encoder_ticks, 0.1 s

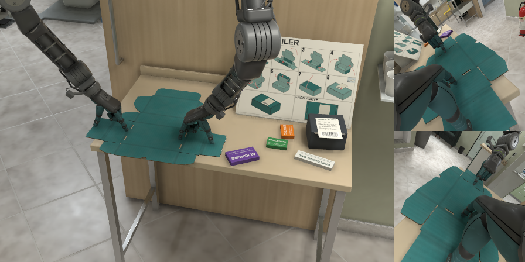R joints -33 21 -31 82 55 -38 -105, 33 -115 814, 1 -1 -100, -16 99 -1, 70, tips 15 -12 123, 15 102 125, 6 44 74, -10 40 66. L joints -43 29 -26 80 86 -25 -122, -14 199 813, 0 1 -100, -16 99 1, 72, tips 15 12 123, 15 -106 123, 6 -44 74, -10 -40 66. Torso joints 688. Base. Camera -1166 -656 1807, 74 33 -59, 40 -92 -1
1671,2290,1690,2976,2674,1620,849,70,15,-12,123,15,102,125,6,44,74,-10,40,66,1560,2372,1750,2960,3025,1769,663,72,15,12,123,15,-106,123,6,-44,74,-10,-40,66,688,0,0,2048

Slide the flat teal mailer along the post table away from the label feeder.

1669,2285,1690,2973,2636,1622,871,55,16,-12,123,19,91,127,6,44,74,-10,40,66,1561,2374,1746,2958,3006,1778,681,57,15,12,123,16,-91,127,6,-44,74,-10,-40,66,687,0,0,2048
